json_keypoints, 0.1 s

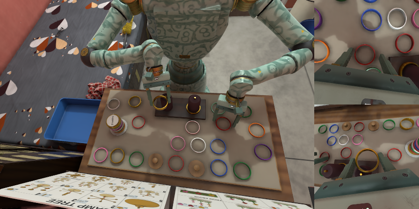R 489 -88 151, 62 15 -77, 24 -97 0, 68. L 515 199 43, 41 -11 -90, -26 -97 0, 78. Base. Camera 829 23 785, -45 -17 -88, -13 98 -12
{"right": {"points": [414.7, -106.7, 243.6, 478.9, -45.6, 151.6, 499.7, -130.7, 151.3]}, "left": {"points": [465.3, 212.1, 151.6, 502.3, 151.4, 43.3, 527.7, 245.8, 43.2]}, "base": [0.0, 0.0, 0.000]}

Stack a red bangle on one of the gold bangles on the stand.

{"right": {"points": [383.1, -90.9, 249.2, 448.3, -32.8, 157.1, 467.3, -113.2, 156.8]}, "base": [0.1, 0.2, 0.000]}
